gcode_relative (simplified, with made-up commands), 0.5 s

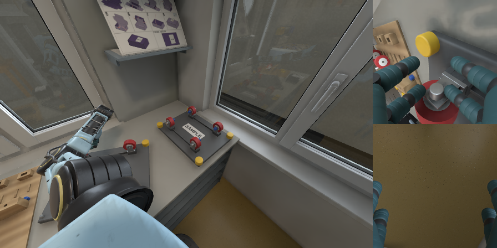R 173 -337 573, 1 0 -100, 99 16 1, 112, tips 19 -66 131, 19 66 131, -19 66 131, -19 -66 131. L 33 746 745, -71 15 -69, 59 -39 -70, 33, tips 19 25 131, 19 -24 131, -19 -19 130, -19 19 130. Base. Head 44 41. Camera 111 60 1266, 54 53 -65, 70 -72 0

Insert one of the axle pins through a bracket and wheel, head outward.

T2 G91 G1 X-38.0 Y-1.7 Z53.3 A-7.9 B-15.9 C-3.1 S32.9
T2 M100 (middle) 0.0 -1.4 0.0
